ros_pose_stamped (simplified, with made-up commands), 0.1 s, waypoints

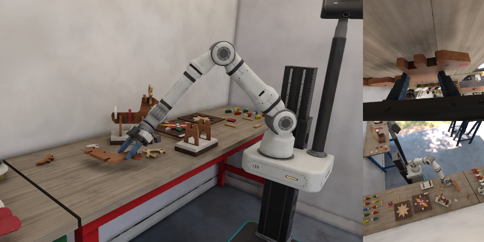R 582 -445 61, 74 -13 -66, 17 99 0, 51. Base. Camera 1272 358 490, -77 -58 -26, -61 79 5
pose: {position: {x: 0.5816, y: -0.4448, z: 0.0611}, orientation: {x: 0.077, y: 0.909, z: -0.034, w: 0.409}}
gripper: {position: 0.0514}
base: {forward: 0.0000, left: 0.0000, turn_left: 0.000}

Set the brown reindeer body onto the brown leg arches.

pose: {position: {x: 0.5793, y: -0.4406, z: 0.0660}, orientation: {x: 0.080, y: 0.911, z: -0.035, w: 0.403}}
gripper: {position: 0.0415}
base: {forward: -0.0004, left: 0.0000, turn_left: 0.001}
